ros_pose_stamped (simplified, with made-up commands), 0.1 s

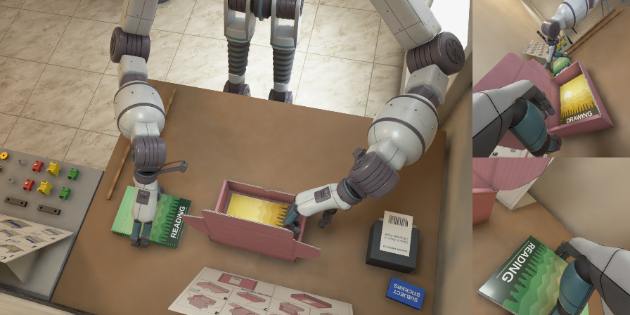R 748 -139 811, 0 -15 -99, 100 3 -1, 119, tips 23 -28 143, 30 146 143, 5 147 147. L 691 328 943, 26 0 -96, -34 94 -9, 46, tips 22 -25 153, 30 -91 155, 6 -91 154. Base. Camera 1055 334 2087, -40 -19 -90, -28 96 -8
right_pose: {position: {x: 0.7479, y: -0.1387, z: 0.8106}, orientation: {x: 0.695, y: 0.715, z: -0.057, w: 0.052}}
right_gripper: {position: 0.1190}
right_thumb: {thumb_x: 0.0230, thumb_y: -0.0284, thumb_z: 0.1427}
right_index: {index_x: 0.0302, index_y: 0.1460, index_z: 0.1428}
right_middle: {middle_x: 0.0055, middle_y: 0.1465, middle_z: 0.1467}
left_pose: {position: {x: 0.6909, y: 0.3282, z: 0.9427}, orientation: {x: -0.178, y: 0.975, z: -0.024, w: 0.131}}
left_gripper: {position: 0.0456}
left_thumb: {thumb_x: 0.0215, thumb_y: -0.0251, thumb_z: 0.1531}
left_index: {index_x: 0.0297, index_y: -0.0909, index_z: 0.1548}
left_middle: {middle_x: 0.0057, middle_y: -0.0914, middle_z: 0.1545}
base: {forward: 0.0000, left: 0.0000, turn_left: 0.000}

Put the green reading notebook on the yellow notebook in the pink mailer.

right_pose: {position: {x: 0.7479, y: -0.1388, z: 0.8076}, orientation: {x: 0.695, y: 0.714, z: -0.060, w: 0.055}}
right_thumb: {thumb_x: 0.0187, thumb_y: -0.0316, thumb_z: 0.1413}
right_index: {index_x: 0.0301, index_y: 0.1475, index_z: 0.1411}
right_middle: {middle_x: 0.0055, middle_y: 0.1505, middle_z: 0.1437}
left_pose: {position: {x: 0.6912, y: 0.3285, z: 0.9417}, orientation: {x: -0.178, y: 0.975, z: -0.024, w: 0.131}}
left_gripper: {position: 0.0459}
left_thumb: {thumb_x: 0.0217, thumb_y: -0.0254, thumb_z: 0.1531}
left_index: {index_x: 0.0297, index_y: -0.0912, index_z: 0.1548}
left_middle: {middle_x: 0.0057, middle_y: -0.0914, middle_z: 0.1544}
